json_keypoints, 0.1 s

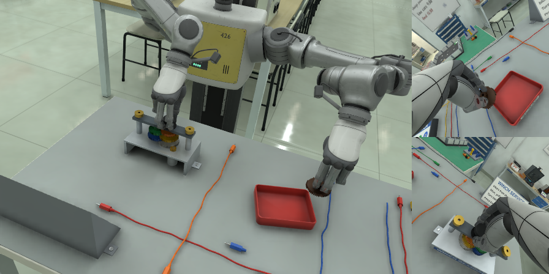R 591 9 122, 1 0 -100, 100 -10 1, 21, tips 16 31 133, 25 67 135, 6 69 135, -11 47 60. L 673 403 127, 0 0 -100, -100 10 0, 9, tips 16 -36 134, 26 -63 136, 7 -61 136, -11 -46 63. Camera 1286 244 648, -78 -15 -61, -27 96 11
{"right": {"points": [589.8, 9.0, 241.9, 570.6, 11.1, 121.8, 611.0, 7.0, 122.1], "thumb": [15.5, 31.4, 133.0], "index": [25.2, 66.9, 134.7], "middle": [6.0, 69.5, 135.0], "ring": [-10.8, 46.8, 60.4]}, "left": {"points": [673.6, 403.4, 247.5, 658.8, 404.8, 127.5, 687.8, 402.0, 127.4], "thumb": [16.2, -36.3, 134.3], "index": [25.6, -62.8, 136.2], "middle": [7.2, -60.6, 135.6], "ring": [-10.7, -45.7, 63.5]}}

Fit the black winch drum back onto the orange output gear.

{"right": {"points": [591.4, 7.9, 244.7, 578.6, 9.4, 124.7, 604.3, 6.8, 124.8], "thumb": [17.5, 53.9, 126.0], "index": [24.0, 56.7, 131.1], "middle": [6.3, 56.5, 129.8]}, "left": {"points": [673.8, 403.4, 247.8, 663.6, 404.4, 127.8, 683.6, 402.4, 127.7], "thumb": [16.2, -42.7, 132.5], "index": [24.6, -58.2, 134.8], "middle": [7.2, -58.6, 134.7], "ring": [-10.7, -45.7, 63.4]}}
